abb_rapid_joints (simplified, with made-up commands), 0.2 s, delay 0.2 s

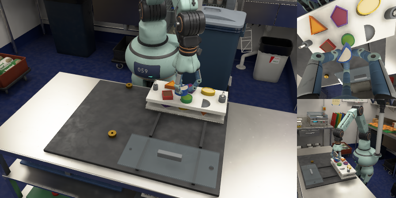R joints -30 26 96 -3 54 -9, 444 253 140, 0 -1 -100, 75 66 0, 29, tips 0 -23 146, 20 12 146, -19 11 146. Torso joints 314. Base. Camera 1255 361 711, -76 -23 -61, -29 96 0
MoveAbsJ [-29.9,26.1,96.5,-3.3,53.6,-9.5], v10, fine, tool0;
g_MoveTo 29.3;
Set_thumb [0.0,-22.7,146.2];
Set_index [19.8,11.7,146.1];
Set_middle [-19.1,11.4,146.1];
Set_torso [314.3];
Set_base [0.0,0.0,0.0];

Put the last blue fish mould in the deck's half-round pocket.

MoveAbsJ [-36.8,30.0,92.1,-4.1,54.3,-38.2], v200, fine, tool0;
g_MoveTo 14.3;
Set_thumb [0.0,-11.8,141.5];
Set_index [7.0,3.7,140.2];
Set_middle [-7.0,2.6,140.1];
